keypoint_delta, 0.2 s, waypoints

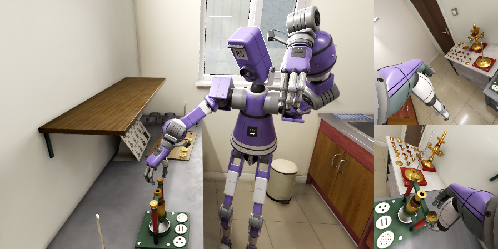R -118 566 777, 0 100 0, -80 0 -60, 44, tips 10 16 124, 24 74 125, 6 75 126, -10 40 66. L 269 163 587, 0 100 0, 39 0 92, 96, tips 15 12 123, 21 -106 124, 4 -106 125, -13 -107 122. Base. Camera 783, 0 38 93, 100 0 0

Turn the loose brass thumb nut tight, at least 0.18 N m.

R501499499503501502496501497t506499500m500500500r500500500 L500500499 B500500500
